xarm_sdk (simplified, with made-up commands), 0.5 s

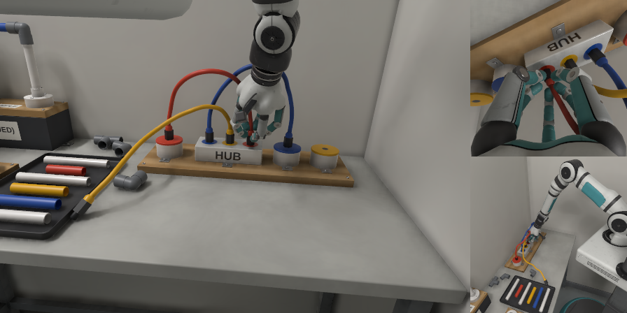R 668 91 98, 36 29 -89, 68 57 46, 20, tips 0 -20 146, 19 -6 146, 10 14 145, -9 14 145, -18 -6 146. Base. Camera 42 -190 321, 82 42 -39, 47 -88 4
arm.set_servo_cartesian([668.1, 90.6, 97.7, 152.5, 0.0, 129.7])
arm.set_gripper_position(110)
arm.move_thumb(0.0, -20.3, 146.5)
arm.move_index(18.7, -5.9, 146.3)
arm.move_middle(9.9, 14.0, 145.3)
arm.move_ring(-9.5, 14.3, 145.3)
arm.move_little(-18.3, -6.3, 146.4)
base.move(0.0, 0.0, 0.0)

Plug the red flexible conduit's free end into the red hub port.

arm.set_servo_cartesian([663.4, 88.1, 96.6, 153.8, -0.2, 129.6])
arm.set_gripper_position(165)
arm.move_thumb(0.0, -26.3, 146.5)
arm.move_index(25.1, -8.2, 146.4)
arm.move_middle(1.8, 22.3, 141.1)
arm.move_ring(-3.0, 21.5, 142.0)
arm.move_little(-25.2, -8.1, 146.6)
base.move(0.0, -0.2, 0.0)
